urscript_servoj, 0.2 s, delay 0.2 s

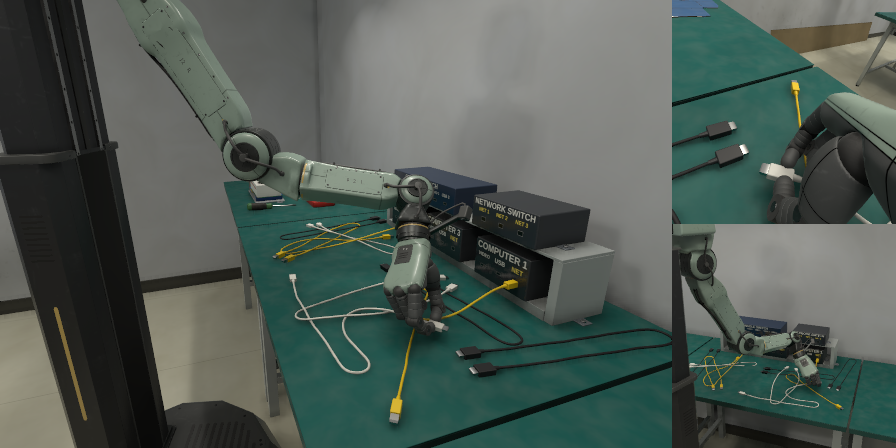R joints 10 24 58 -41 -86 134, 605 -252 821, 31 -23 -92, -67 -74 -4, 2, tips 21 41 129, 24 70 132, 8 54 76, -14 52 68. Torso joints 757. Base. Camera 392 -838 1211, 6 95 -30, 100 -7 -2
servoj([0.1791, 0.4153, 1.0143, -0.7087, -1.5023, 2.3450])
rq_move(250)
set_thumb([0.021, 0.041, 0.129])
set_index([0.024, 0.070, 0.132])
set_middle([0.008, 0.054, 0.076])
set_ring([-0.014, 0.052, 0.068])
set_torso([0.757])
set_base([0.000, 0.000, 0.0000])

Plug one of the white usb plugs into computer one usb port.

servoj([0.1104, 0.3552, 1.1862, -0.7241, -1.4372, 2.1134])
rq_move(255)
set_thumb([0.024, 0.060, 0.119])
set_index([0.028, 0.051, 0.121])
set_middle([0.008, 0.054, 0.075])
set_base([0.000, 0.000, -0.0001])
